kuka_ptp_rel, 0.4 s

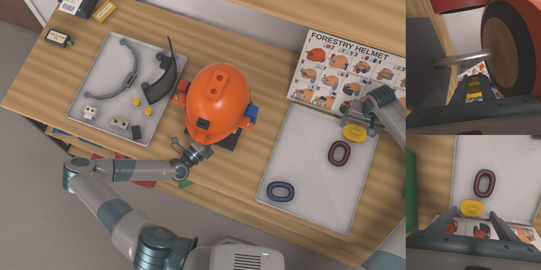R joints 85 34 -94 78 -92 83 -132, 706 -236 82, -1 0 -100, 6 100 0, 100. L joints 38 60 -85 118 -76 -46 35, 596 202 101, 88 -47 8, -9 0 100, 31. Torso joints 705. Base. Camera 47 28 1657, 28 15 -95, 32 -95 -6

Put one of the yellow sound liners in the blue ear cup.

R: PTP_REL {A1 0.02, A2 -0.03, A3 0.01, A4 -0.12, A5 0.02, A6 0.00, A7 -0.09}
L: PTP_REL {A1 0.66, A2 -0.85, A3 0.94, A4 -1.73, A5 0.36, A6 1.42, A7 0.68}
L: GRIP(19.7)
